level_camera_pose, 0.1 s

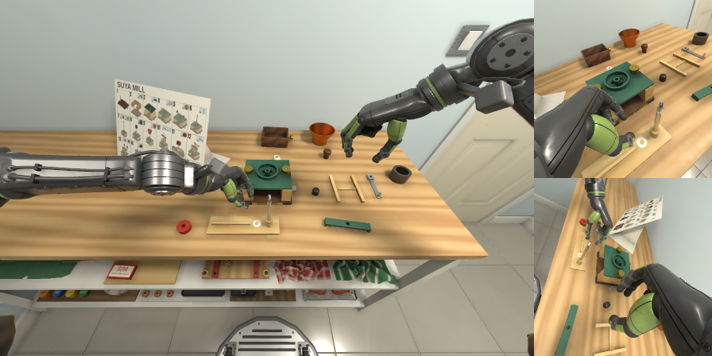R 212 255 323, -1 100 0, -90 -1 43, 40, tips 15 19 124, 24 74 125, 7 75 125, -10 41 66, -21 39 59. L -53 396 306, 45 89 -12, -26 0 -96, 12, tips 15 -28 124, 16 -66 125, 6 -44 74, -10 -40 66, -22 -39 60. Base. Head 0 46. Camera 499, 0 72 70, 100 0 0
R553564331499600500410499543040t500500500i500500500m500500500r500500500l500500500 L487599326545589488474500404012t500500500i500500500m500500500r500500500l500500500 B500500500 E500500

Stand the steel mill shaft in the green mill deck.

Rl499500500 L487602325545589488474500403016t500502501i500497500m500500501r500500501
